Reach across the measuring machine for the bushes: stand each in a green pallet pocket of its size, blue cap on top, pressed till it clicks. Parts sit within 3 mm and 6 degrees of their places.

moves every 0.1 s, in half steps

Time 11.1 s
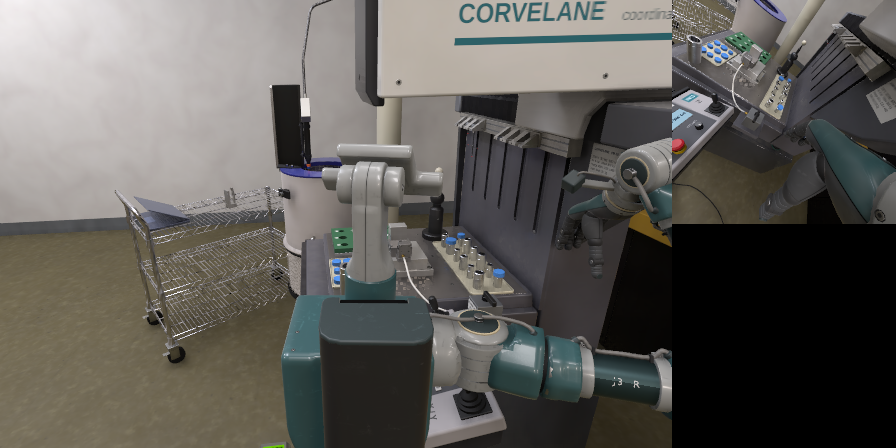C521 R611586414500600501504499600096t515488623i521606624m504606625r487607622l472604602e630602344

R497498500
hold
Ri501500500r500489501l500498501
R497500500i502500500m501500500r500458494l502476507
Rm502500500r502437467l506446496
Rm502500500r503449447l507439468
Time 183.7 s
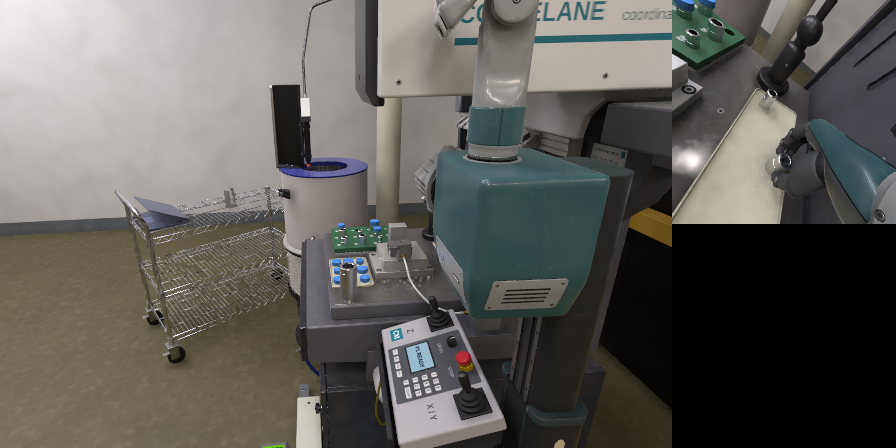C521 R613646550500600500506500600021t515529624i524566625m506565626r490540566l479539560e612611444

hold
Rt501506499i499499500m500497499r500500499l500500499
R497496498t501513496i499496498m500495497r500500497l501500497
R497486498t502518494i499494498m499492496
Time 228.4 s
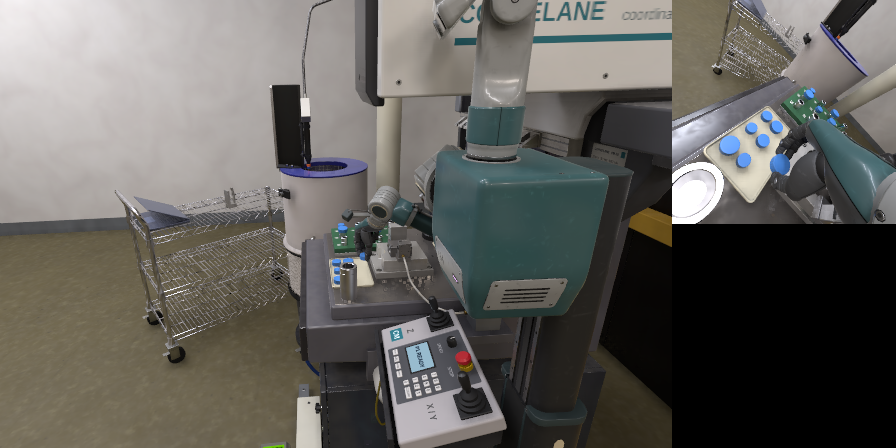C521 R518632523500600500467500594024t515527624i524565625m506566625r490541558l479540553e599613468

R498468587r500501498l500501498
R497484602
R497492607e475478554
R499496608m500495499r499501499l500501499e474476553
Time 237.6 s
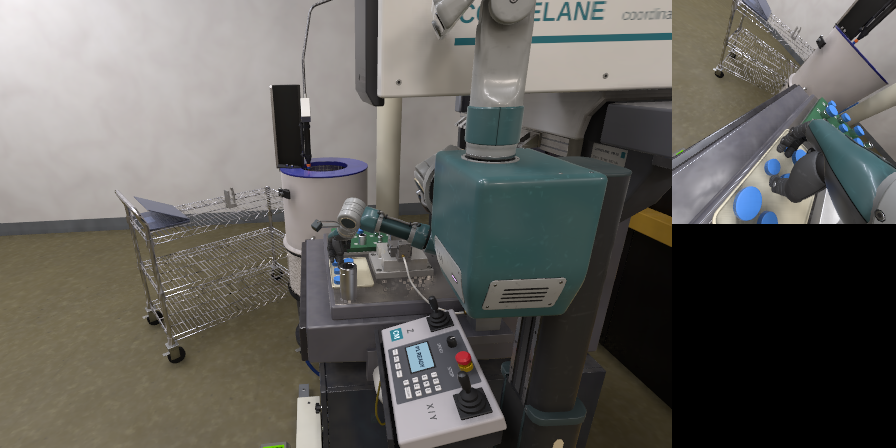C521 R497644532500600500467500594034t515522625i524571626m506572625r490540566l479539559e583613483

R502516504e504498501
R502524504e504500498
R502524501e502502497
R501520498
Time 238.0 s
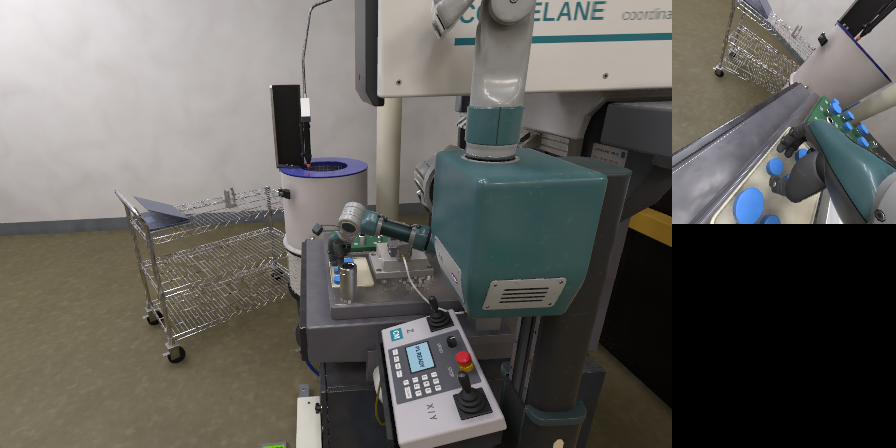C521 R497649533500600500467500594034t515522625i524571626m506572625r490540566l479539559e584613483

R501514498
hold
R500502497
hold
hold
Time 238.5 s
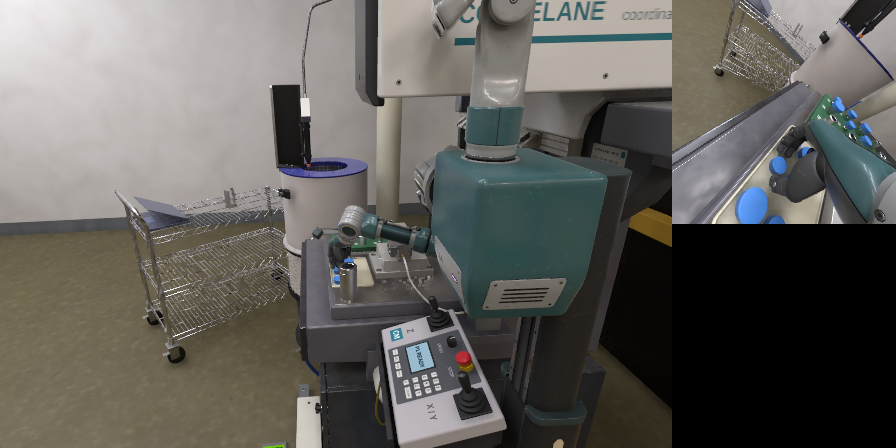C521 R497651533500600500467500594034t515522625i524571626m506572625r490540566l479539559e584613482

hold
R501500496t500506500i500494500m500495500
R501502493
R501502493i500493500m500495500
Ri500498500
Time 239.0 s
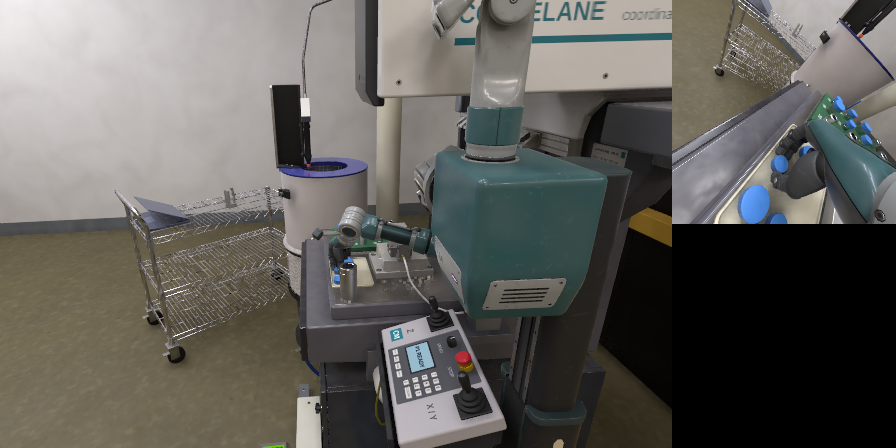C521 R497651532500600500467500594023t515528625i524565626m506566625r490540566l479539559e584614481

Rt500505499i499496499m500497499
Rt501510497i499494498m500495498r500500497l500500498
Rt500508498i499495499m500497499
R501496498m500497499l501500497
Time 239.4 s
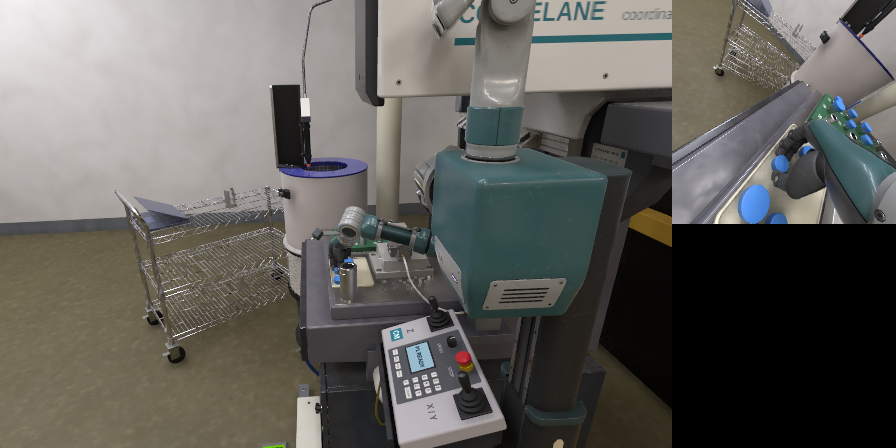C521 R497651532500600500467500594019t515530624i524564626m506565625r491540563l479539557e584614481

R501484498t500508498i499495499r500500497
R501466498t501508498m500496499l501501498
R500440497r500500497l500500498
R502422501r500500497l500500498
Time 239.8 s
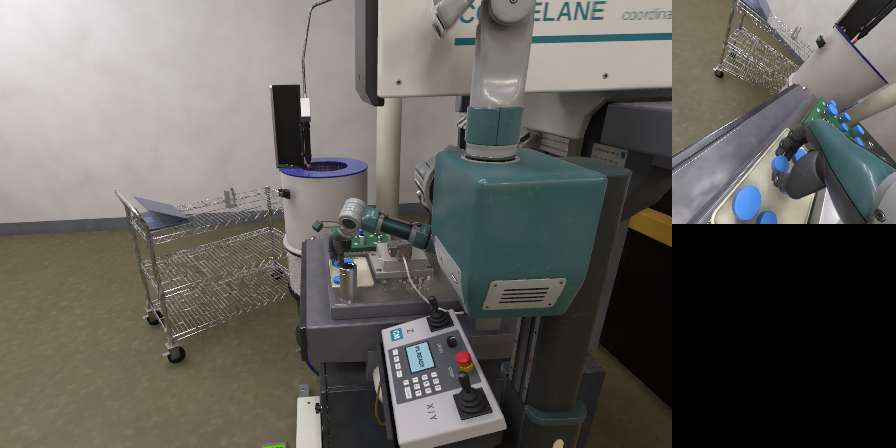C521 R497643532500600500467500594019t515530624i523563626m506565625r491540560l479540555e584612483

R510422516500496500500e501474528
R522436537500492500500r499501497l500501498e510470526
R539458564500486500500e524468519
R550474582500478500500
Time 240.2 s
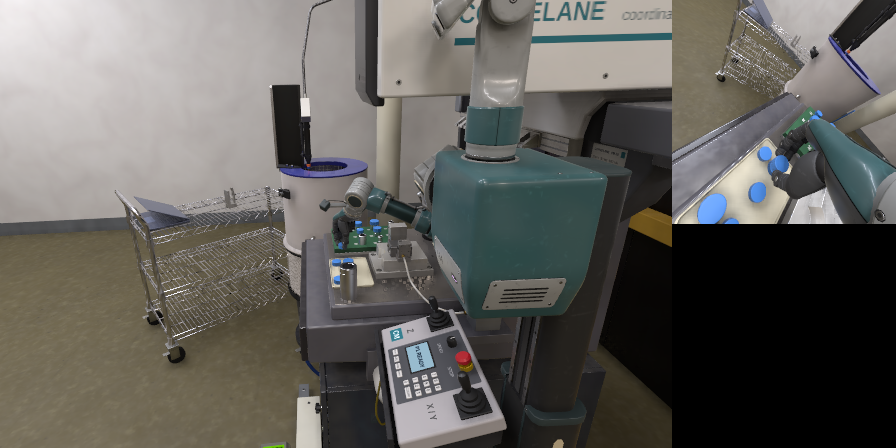C521 R503631542500600500460500592019t515530624i523563626m506565625r490541558l479541552e586607488

R558488594500472500500r500501499l500501499
R560494595500468500500t501509498
R564498593500466500500t501510497i500494498m500496498r500501499l500501499
R567498590500466500500m500495498r500501499
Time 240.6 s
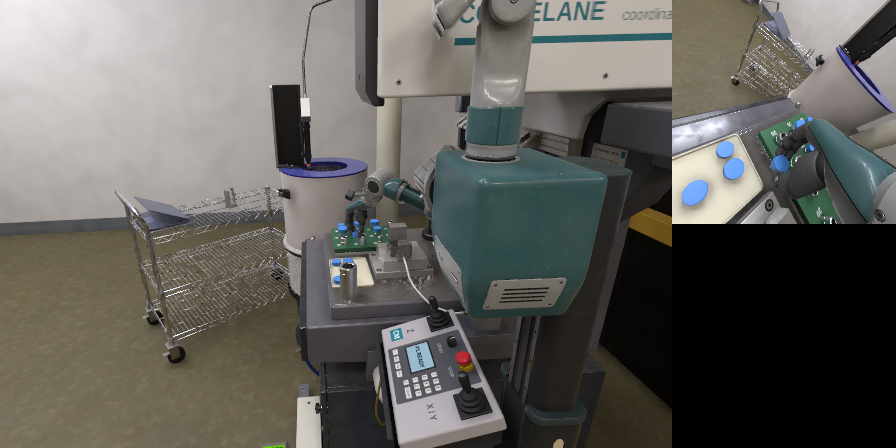C521 R515630561500600499441501580019t515530624i524563625m506564625r490541557l478542551e592601490

R575498582502468501500
R580498573502470501500t501511497i499494498r500502499
R578500556503476500500
R566502542503482500500
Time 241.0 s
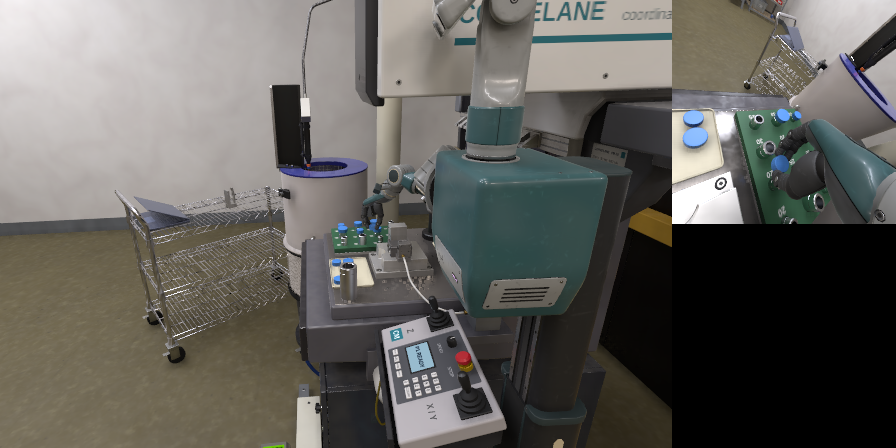C521 R531630575500600500427500568018t515530624i524563625m507564625r490543556l478542551e594595492

R549506525501490498500t502511497
R530508513
R512508504501498498500
hold
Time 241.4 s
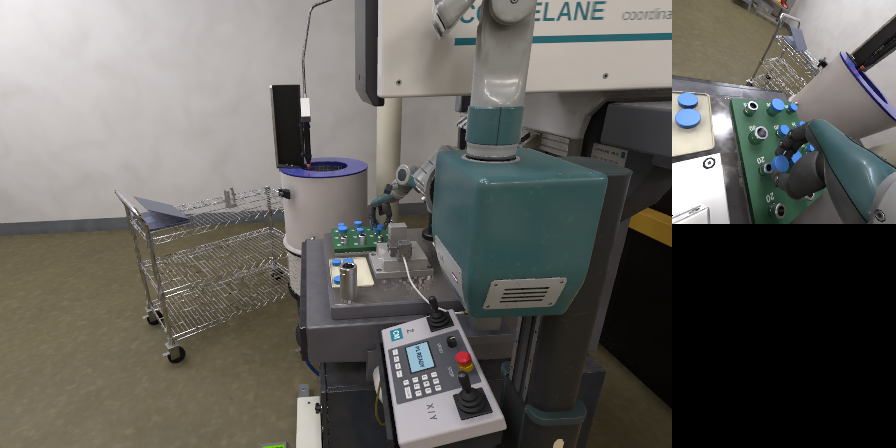C521 R537632579500600500424500565018t515530624i524563625m507564625r490543556l478542551e595594492

R498502499500500500500
hold
hold
R498498496
hold
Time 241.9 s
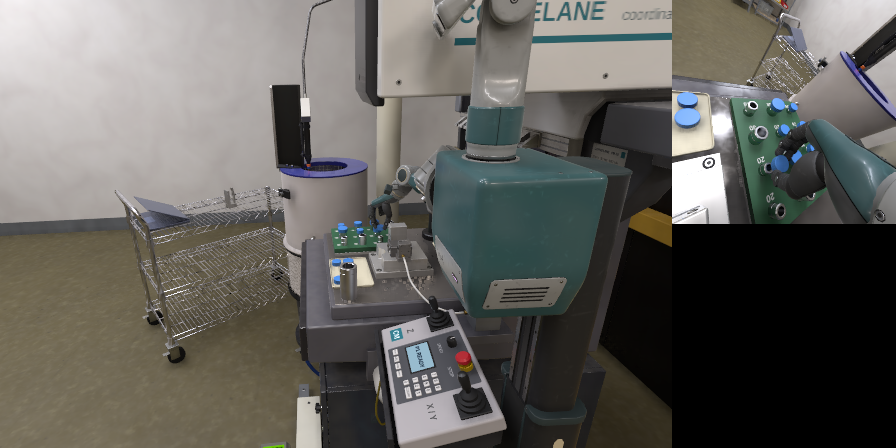C521 R537632579500600500424500565018t515530624i524563625m507564625r490543556l478542551e595594492

hold
hold
R498516496
R497532495
R497534495
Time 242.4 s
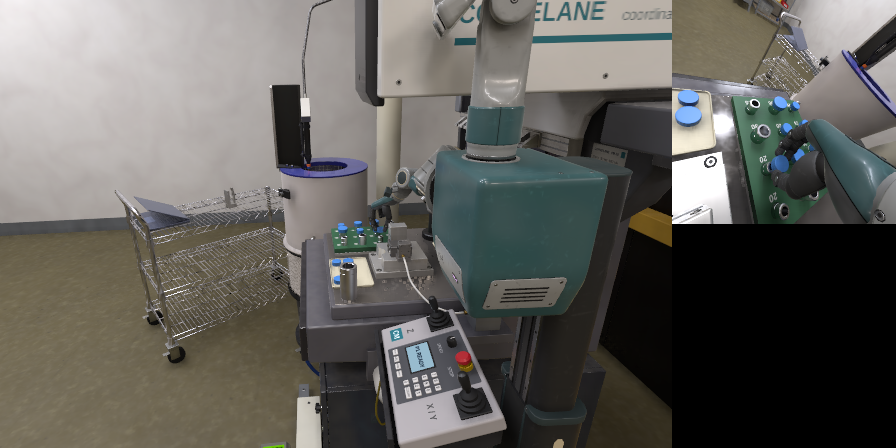C521 R536636578500600500424500565018t515530624i524563625m507564625r490543556l478542551e595596492

R498522496
R498514496
R498512496
R500512497
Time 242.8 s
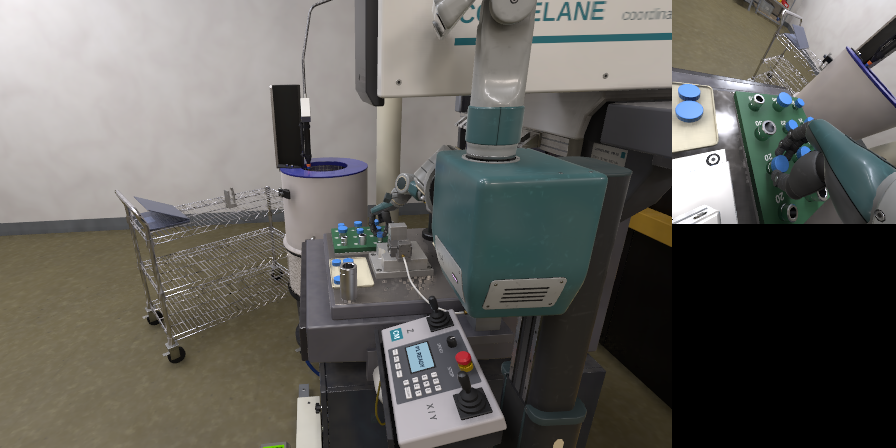C521 R536639578500600500424500565018t515530624i524563625m507564625r490543556l478542551e594597491

R500512497
hold
hold
hold
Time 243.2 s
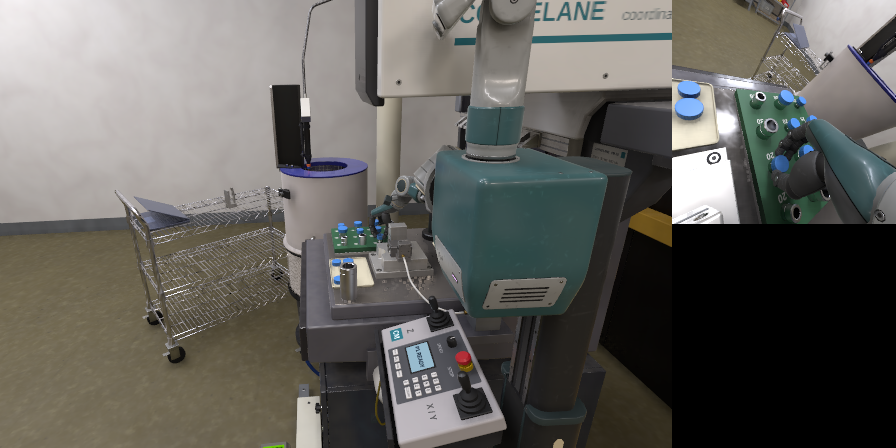C521 R536641578500600500424500565018t515530624i524563625m507564625r490543556l478542551e594598491

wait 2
Rt501506499i499497499m500497499
Rt500501500i500499500m500499500
Rt500499500i500501500m500501500
Rt500499500i500502500m500502500
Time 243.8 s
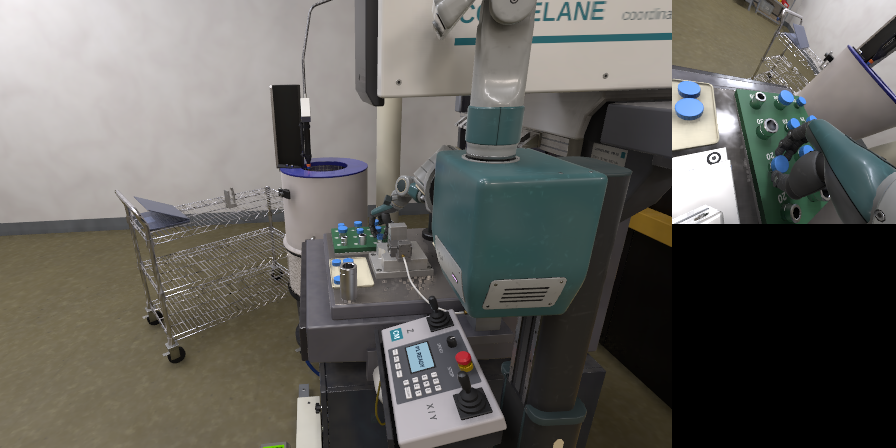C521 R536641578500600500424500565021t515528624i524564625m507565625r490543556l478542551e594598491

Rt500498500i500502500m500503500
Rt500497500i500503500m500503500
hold
Ri500503500r500499502l500499501
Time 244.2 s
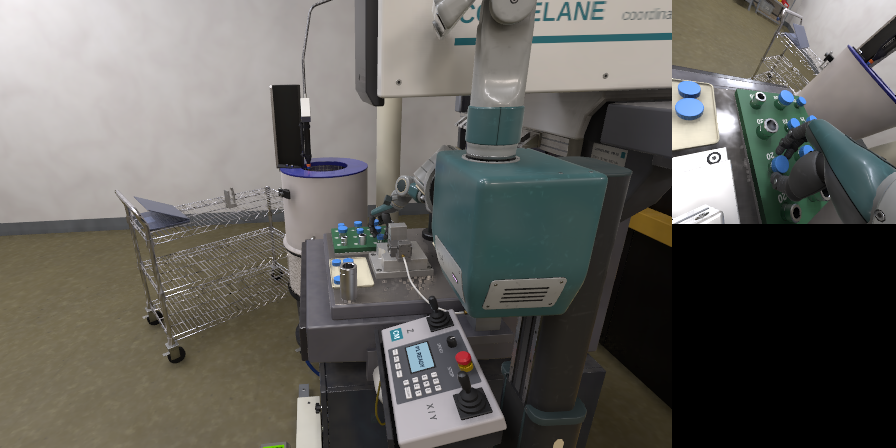C521 R536641578500600500424500565027t515526624i524567625m507568625r490543556l478542551e594598491

Rr500498506l500500503
Rr500498504l500499504
R498492499t500499500i499501500m500501500r500497504l501497504
R497478498r500498504l501498505
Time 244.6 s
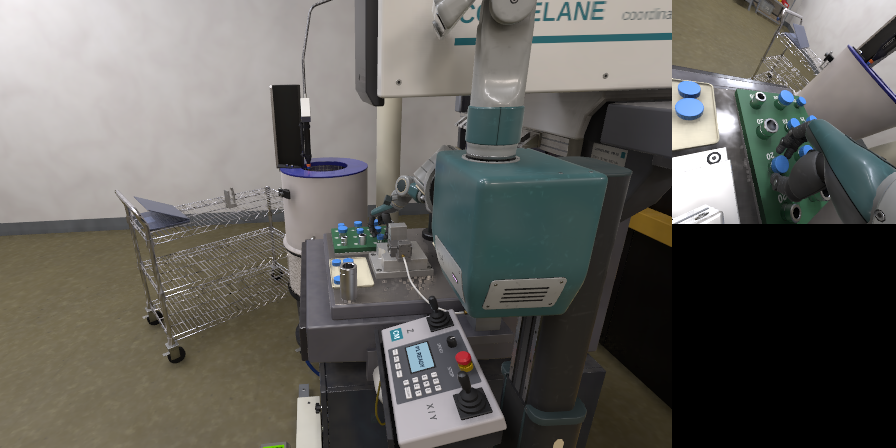C521 R536641578500600500424500565028t515525624i524569625m507569625r490541561l478540555e594598491

R489464491
R477456484500504500500
R453462473500512500500r500500502l500500501
R430476460500524500500l500500501
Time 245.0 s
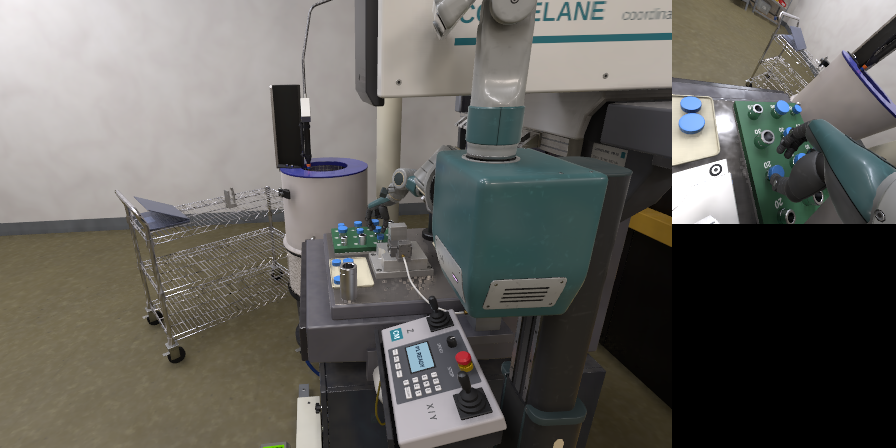C521 R532633576500600500427500568030t515524624i523569625m507569625r490539564l479539559e595596491

R417490450500532500500r500501501
R420496447500536500500r500501501
R427500448500538500500
R432500447500538500500
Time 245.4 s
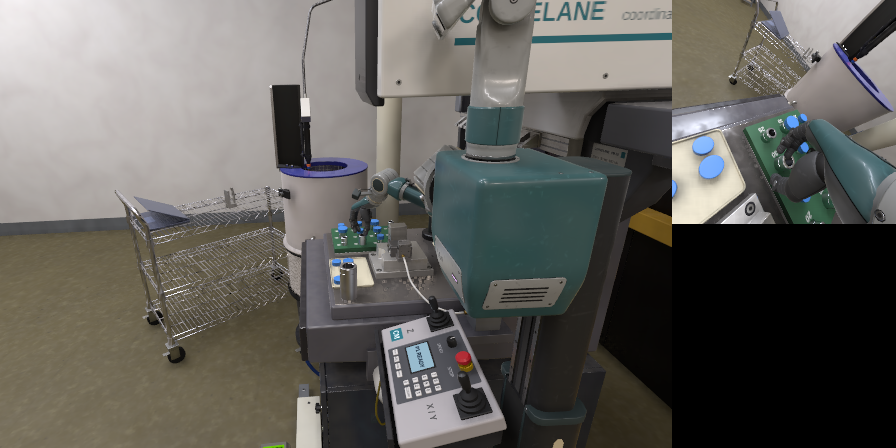C521 R516632566500600500445500583030t515524624i523569625m507569625r490540566l479539559e591600491

R435500444500538500500e465516508
R433500440500538500500
R433508440500536500500
R434518441500532500500
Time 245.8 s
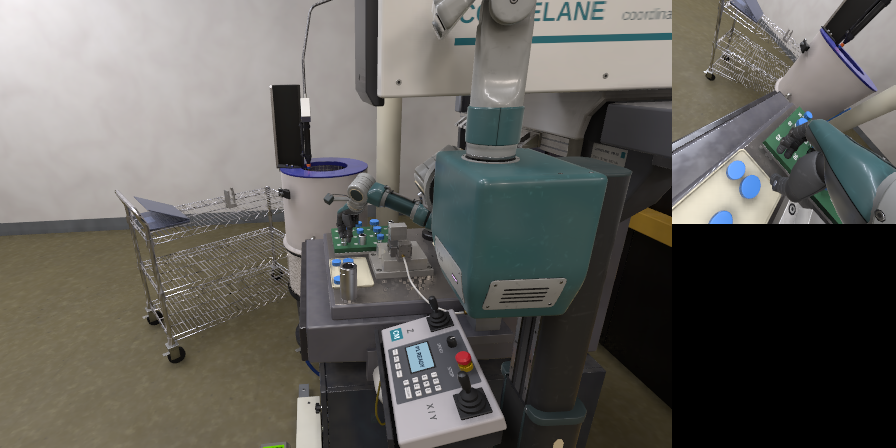C521 R503633555500600500468500595030t515524624i523569625m507569625r490540566l479539560e583604492

R449532452500524500500
R471546469500514500500
R490550487
R499542494
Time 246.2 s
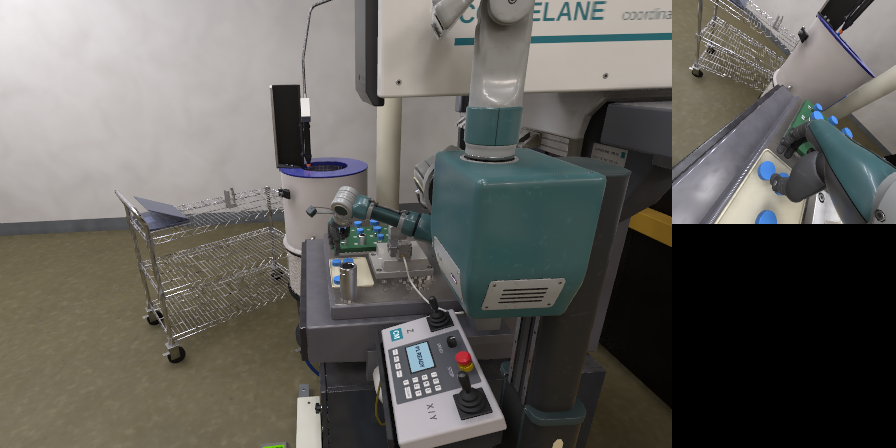C521 R495641548500600500480500598030t515524624i523569625m507569625r490540566l479539560e577608491

R501526498
R501514498
hold
hold
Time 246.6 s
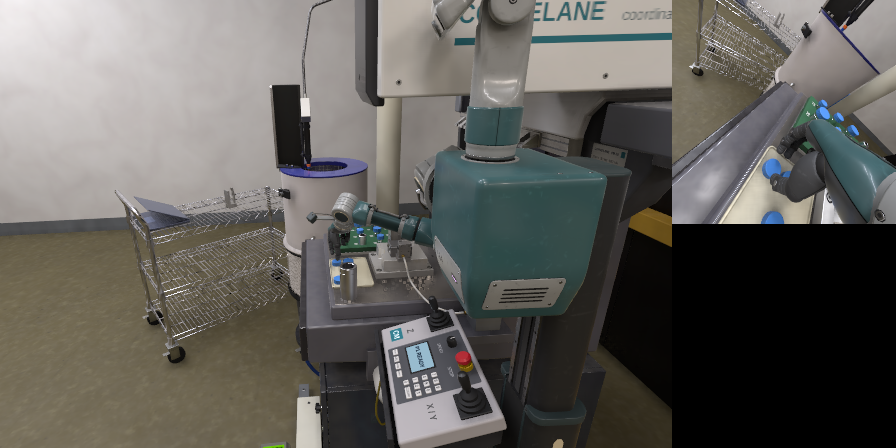C521 R495645548500600500480500598030t515524624i523569625m507569625r490540566l479539560e577609490

hold
hold
R501508496t500496500i500504500m500503500e503496502
R503516492
R505522494
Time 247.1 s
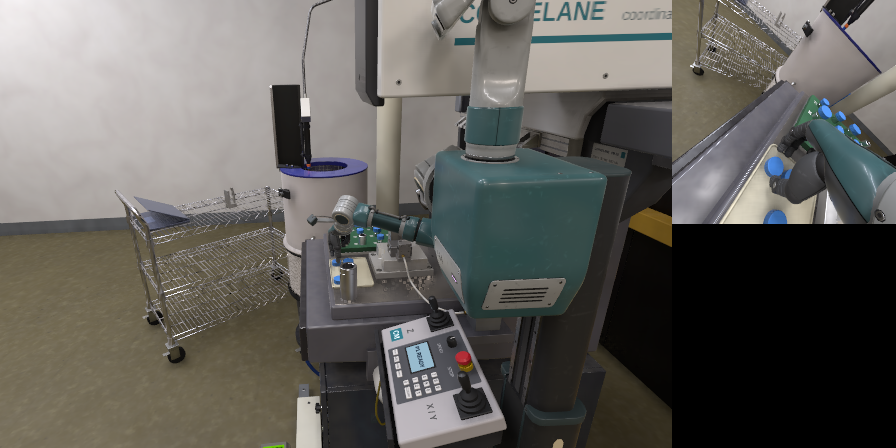C521 R496647547500600500479500598036t515521624i523573625m507572625r490540566l479539560e578609490

R502522497
R501518498
R498512499
R500506497
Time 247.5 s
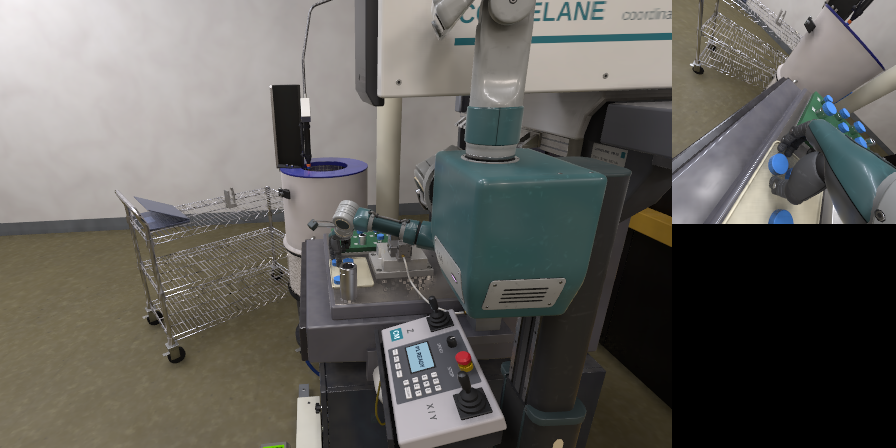C521 R496651548500600500479500598037t515521624i523573625m507572625r490540566l479539560e578610489

R500502497
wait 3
R501500498t500505500i500495500m500496500
hold
R501502498t500505500i500495500m500496500
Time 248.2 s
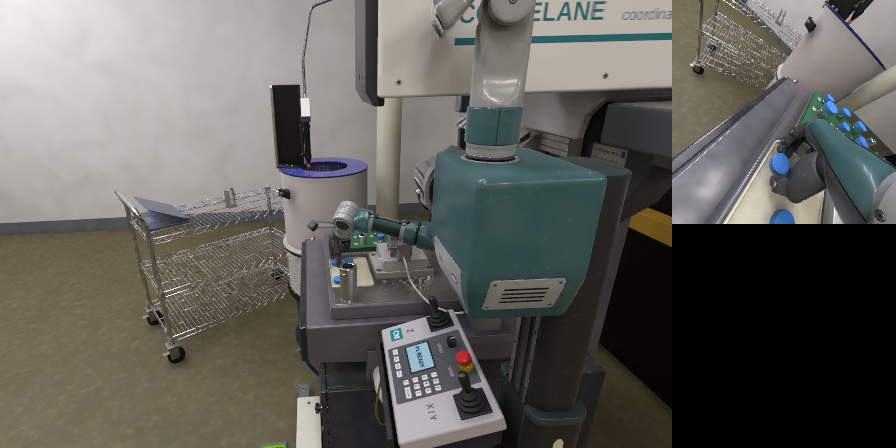C521 R496651547500600500479500598030t515524624i523569625m507570625r490540566l479539560e578610489

R501500498t500504500i500496500m500496500
Ri500498500m500499500
Rt501507498i500496499m500497499r500500497l500500498
Rt501510497i499495498m499497498l501500497
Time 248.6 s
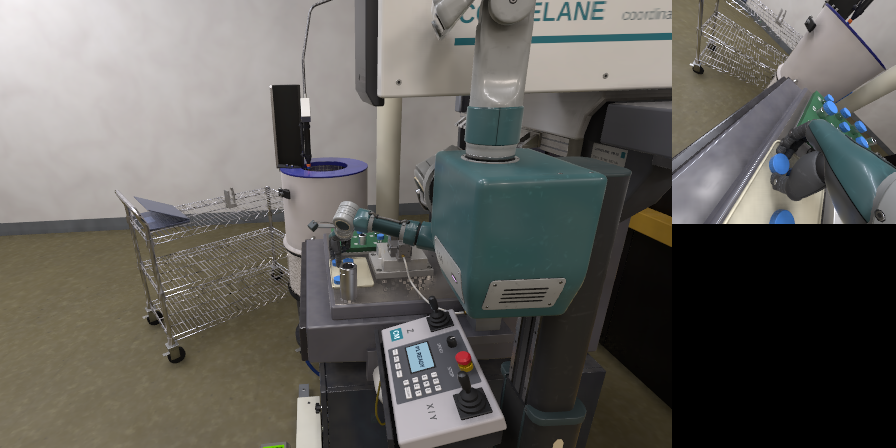C521 R496651548500600500479500598026t515526624i524567626m507568625r490540566l479539559e578610489

R501496498t501509498
R501484498t501510498i499494499m500495499r500500497l501501497
R500466497
R500438497r500500497l500500498
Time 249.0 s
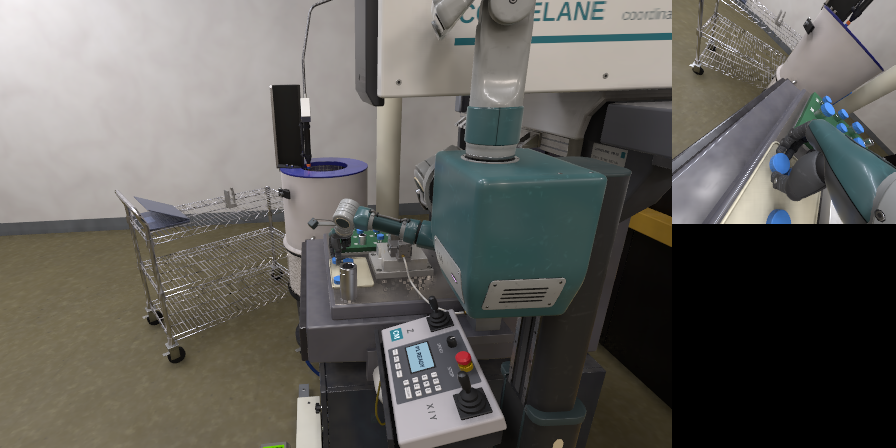C521 R496648548500600500479500598024t515527624i523567625m506567625r491540561l479540555e578610489

R502418501t500510498r500500497l500500498
R511418511i499494498l500500498e500472526
R525432527t501512497i499493498m499495498r500501497l500501498
R545452550l500501498
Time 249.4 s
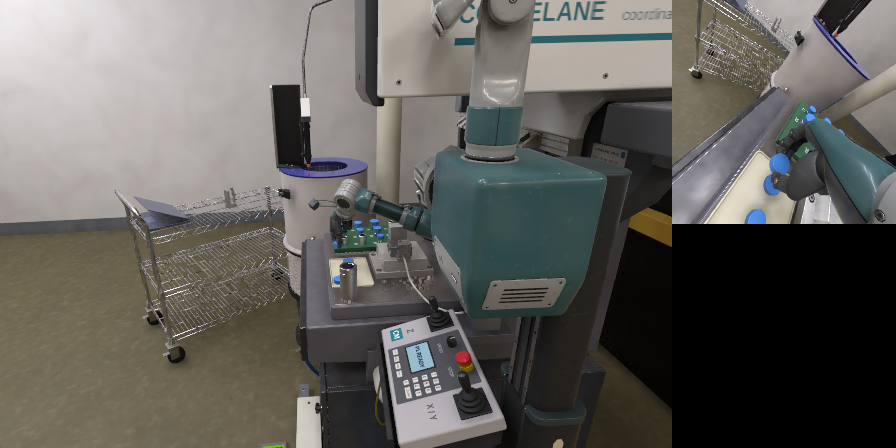C521 R498633550500600500479500598024t515527624i523566625m506566625r491540558l479540553e579605493

R561470571r499501498
R571486584
R573494588
R575498586r500502499l500501499
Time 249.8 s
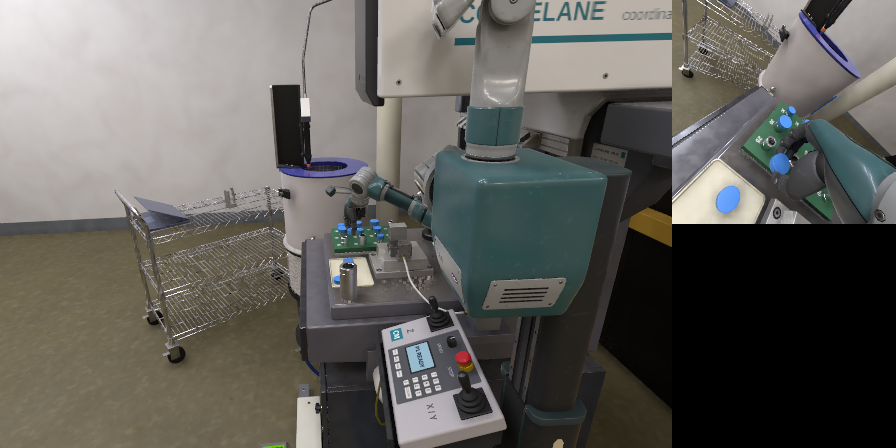C521 R512629566500600499479501598024t515527624i523566625m506566625r490541557l478541552e582602494

R573498585e510476513
R573498585503498500500e506472518
R573496588503496500500e501470521
R575498586500492500500
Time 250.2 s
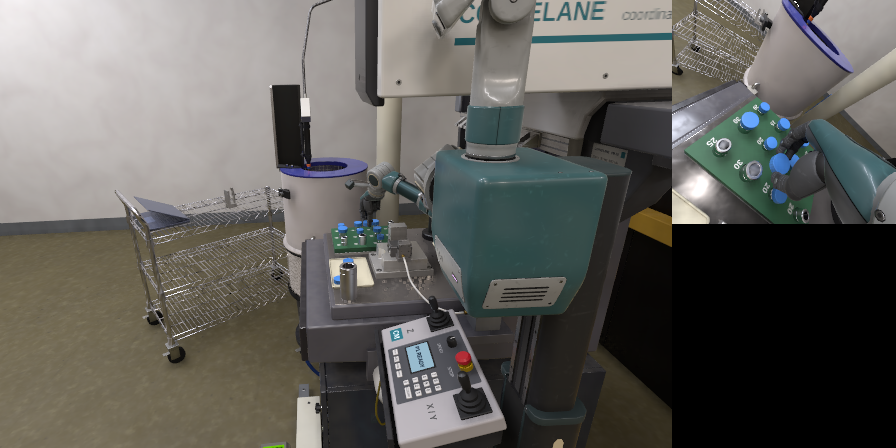C521 R527629584500600500478500598024t515527624i523566625m506566625r490543556l478542551e584597497

R572498587500490500500
R573498585503488500500
R570498583503488500500
R563498572503490500500
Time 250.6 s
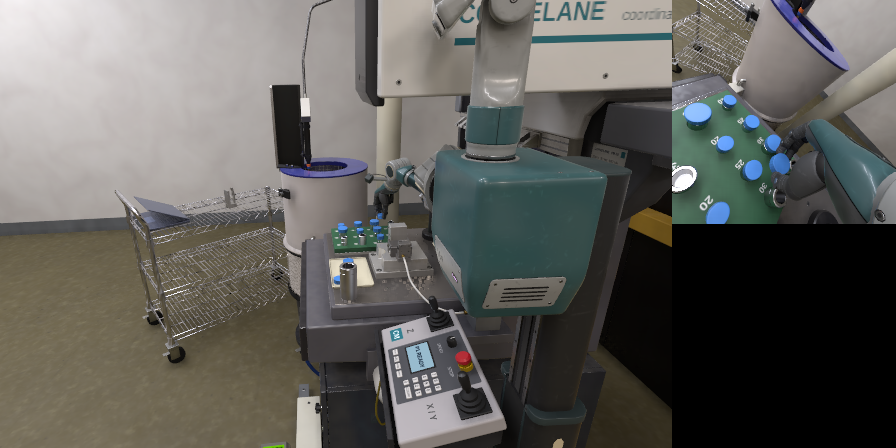C521 R542629602500600499470500595024t515527624i523566625m506566625r490543556l478542551e581590503

R550500559501494498500
R535504543501496498500
R520506526
R508506509
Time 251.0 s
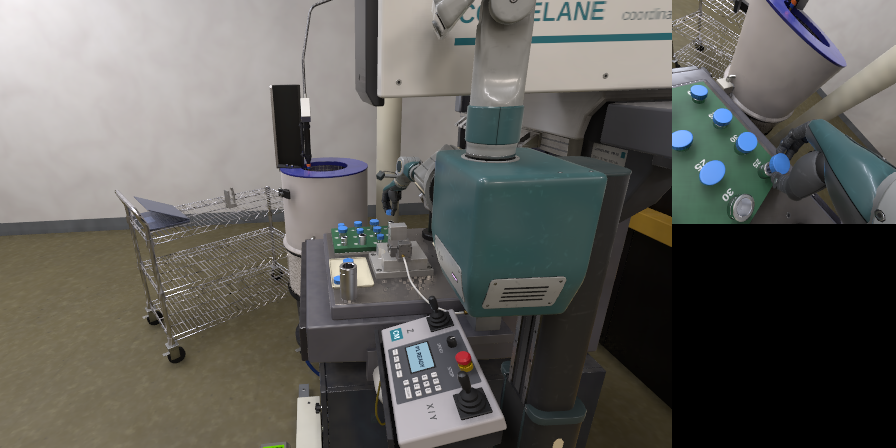C521 R550631612500600499467501594024t515527624i523566625m506566625r490543556l478542551e575583508

R503504500t500512497m501495499
hold
hold
hold
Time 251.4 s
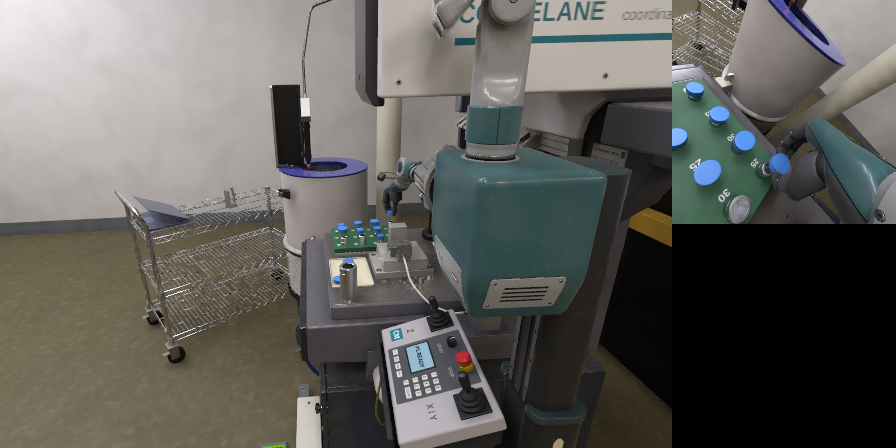C521 R551631613500600500467500594024t514527624i523566625m507567625r490543556l478542551e574582509

hold
Rt501511497
R498498493
R496498492
hold
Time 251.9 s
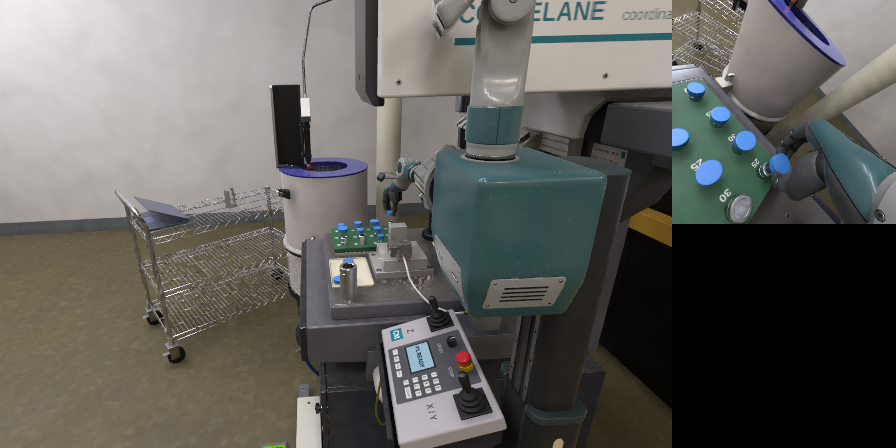C521 R550631612500600500467500594024t514527624i523566625m507567625r490543556l478542551e575583508

hold
R499498494
hold
R499500494
R499514494
R501530493
R501532493t502511498i499494499m499495498
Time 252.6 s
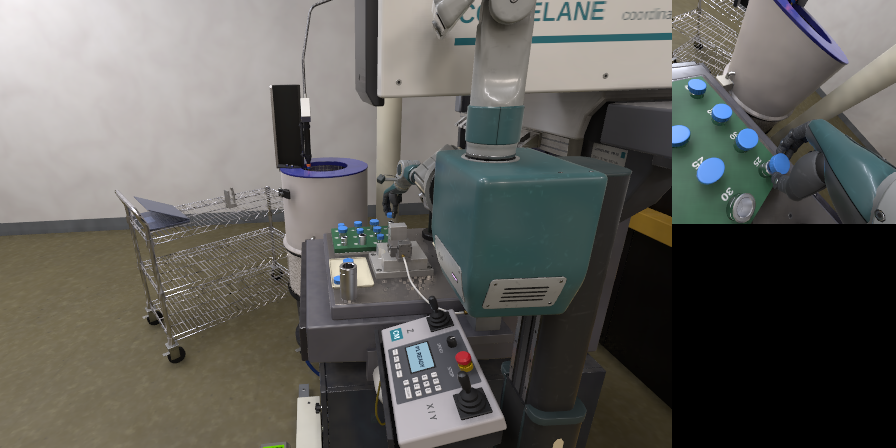C521 R550635612500600500467500594024t514527624i523566625m507567625r490543556l478542551e574584508

R499522494
R498514496
R499512494
R498510496t501509498i500495499m500496499
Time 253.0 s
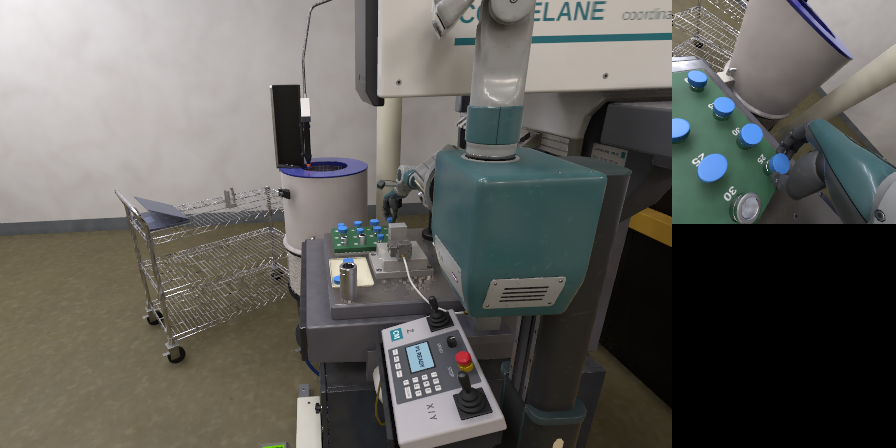C521 R550639612500600500467500594024t515527624i523566626m506566625r490543556l478542551e573585508

R499510494t501508498m500497499
Rt501507498i500496499
Rt501506499m500497499
Rr500500501l500500501
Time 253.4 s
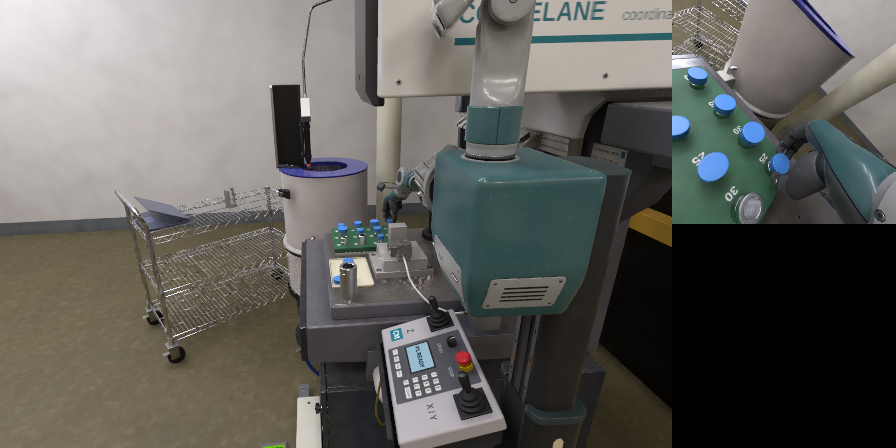C521 R550640612500600500467500594024t515527624i524566626m506566625r490543556l478542551e572585508

R499498494t500507499
Rt500508498i499496499
Rt500507498
Rm500498499
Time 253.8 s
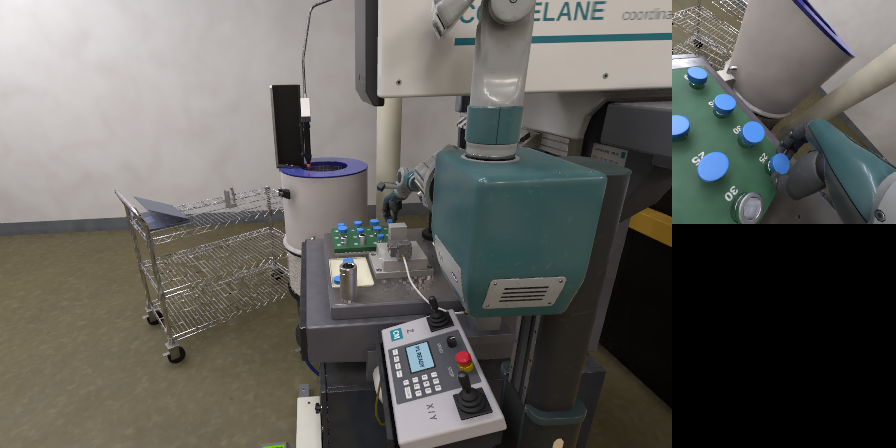C521 R550640612500600500467500594024t515527624i524566626m506566625r490543557l478542552e572585508

Rt500503499i500498499m500499499
Rt500500501i501500500m500499500
Rt500499500i500501500m500501500
Rt500499500i500502500m500502500
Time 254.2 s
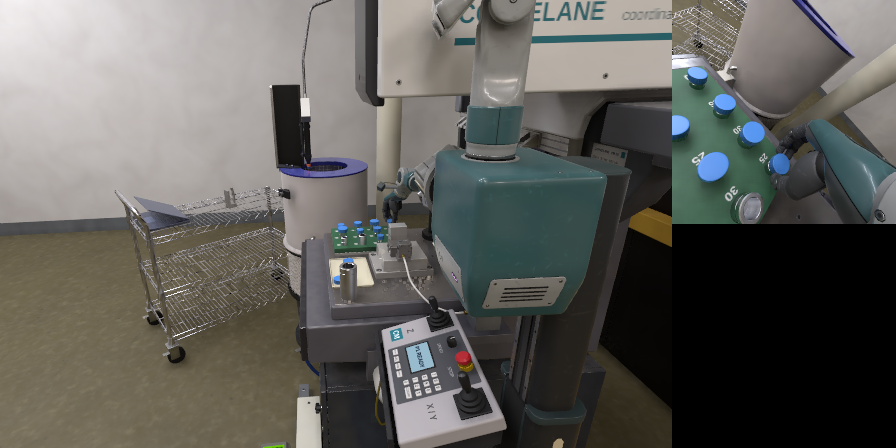C521 R550640612500600500467500594027t515525625i524567626m506567625r490543557l478542552e572585508

Rt500498500i500502500m500503500
Rt500497500i500503500m500503500
Rt500496500i500504500m500503500r500499501l500499501
Rr500498503l500500503
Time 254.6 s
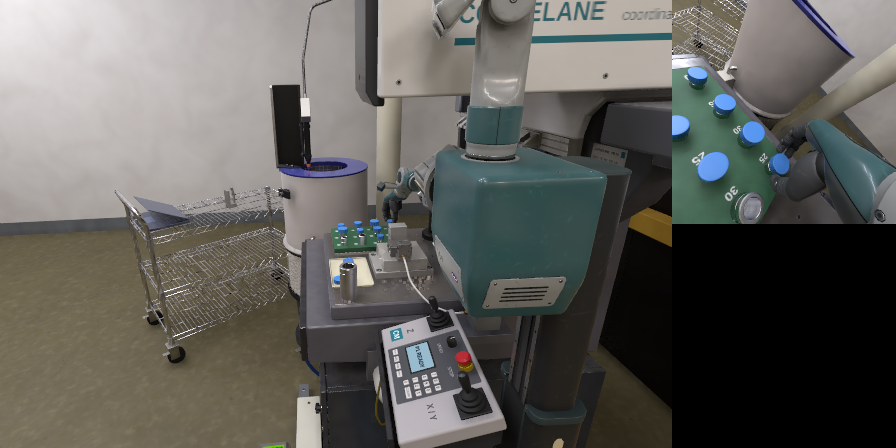C521 R550640612500600500467500594032t514523625i524570626m506570625r490543557l478542552e572585508

Rt501499500i500501500r500499503l500499503
Rr500499507l501498505
R498490493
R496476492
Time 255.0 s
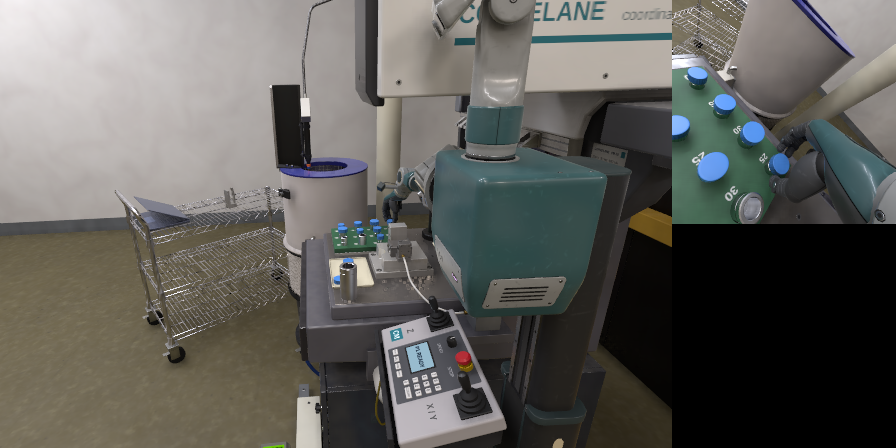C521 R550640612500600500467500594035t515522625i524572626m506572625r490541564l478540557e573585508

R487466477r500500502l500500502
R472464455
R456470430
R444480413
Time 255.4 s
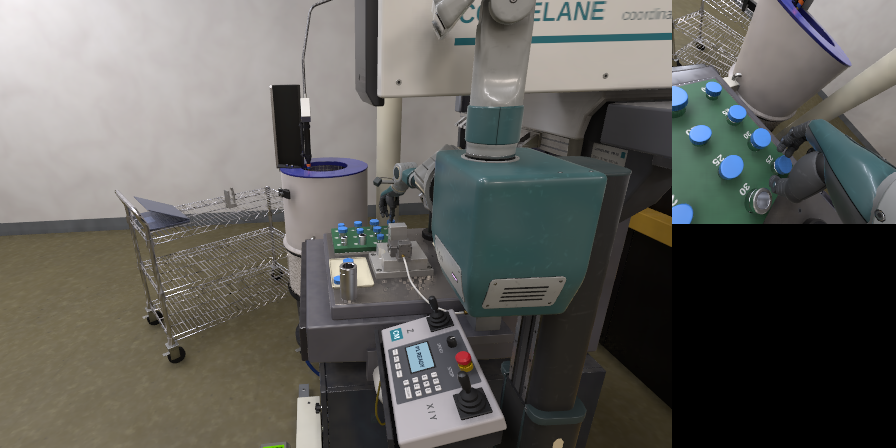C521 R545633605500600500467500594035t515522625i524572626m506572625r490541566l478540559e580590503

R436492404e538538461
R432500401
R431502403
R431502403
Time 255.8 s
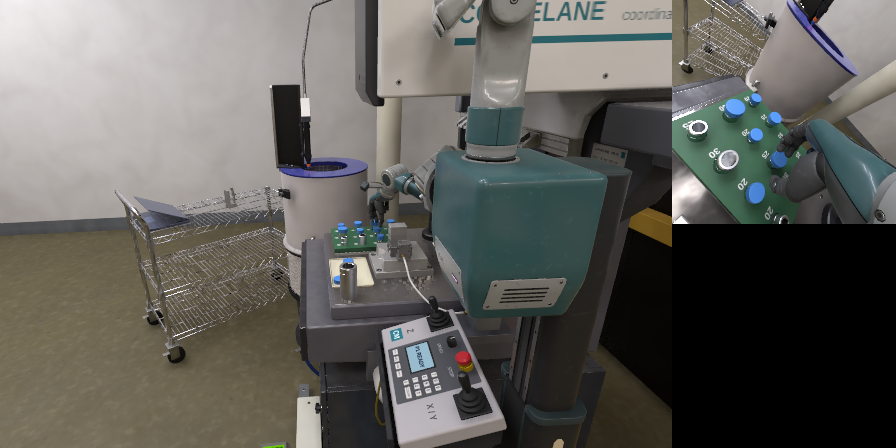C521 R533632586500600501467499594035t515522625i524572626m506572625r490541566l478540559e587598495

R431500403499506502500
R432500401499514502500
R432500401499522502500
R431502403498526499500
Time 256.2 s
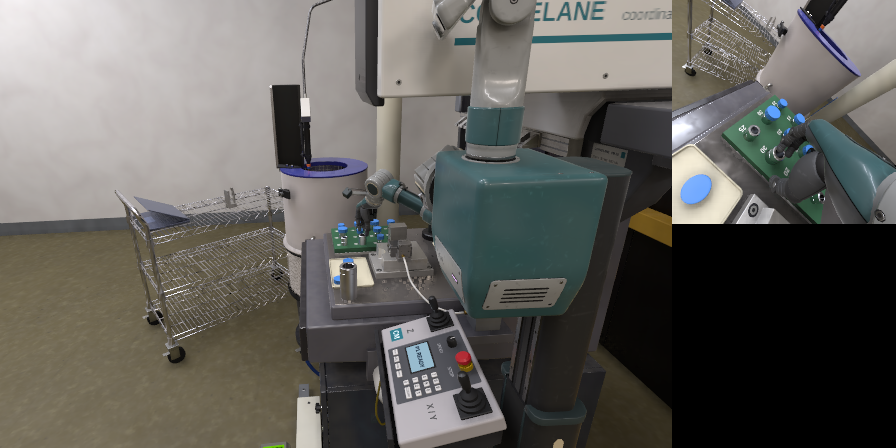C521 R519632567500600501475499597035t515522625i524572626m506572625r490541566l478540559e587605489

R436508407498526499500e471522495
R438518413498522499500
R453532430500516500500
R472544458500510500500
